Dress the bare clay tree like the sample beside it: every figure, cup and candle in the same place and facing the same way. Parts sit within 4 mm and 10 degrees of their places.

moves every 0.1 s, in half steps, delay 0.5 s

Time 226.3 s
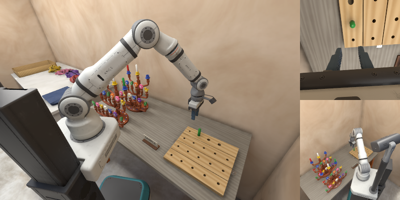C532 R561639408499600500437500423036e496514391

hold
hold
R497522498500502500500
R496546495
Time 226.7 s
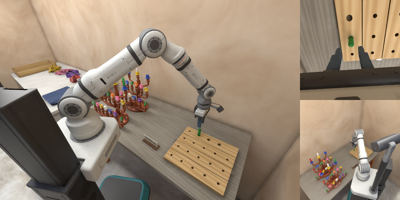C532 R567646402500600500437500422036e501521387

R498564496
R500568500
R500558500
R500538500
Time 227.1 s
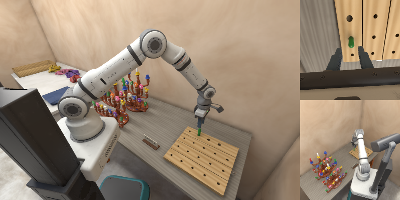C532 R567646402500600500437500423036e501521387

R500518500
hold
hold
R498500499500500500464
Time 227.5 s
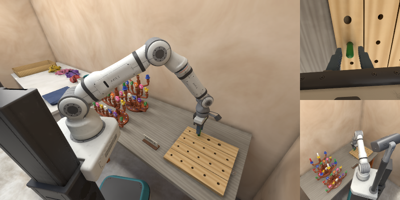C532 R566660401500600500436500423036e506529388

hold
hold
hold
hold
hold
